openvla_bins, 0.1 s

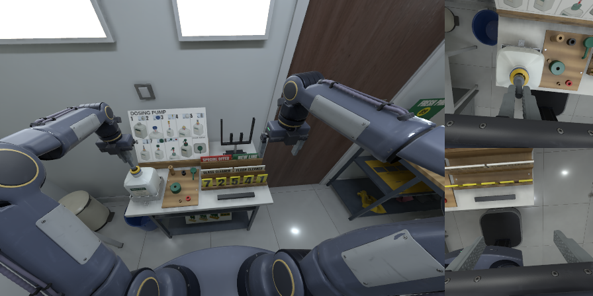R 191 16 509, 0 71 71, 99 -8 8, 110. L -401 49 632, -1 71 71, 99 -7 8, 11. Base. Camera 1552, 0 -70 -71

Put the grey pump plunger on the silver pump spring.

128 128 128 128 128 128 255 128 129 129 128 128 128 16 128 128 128
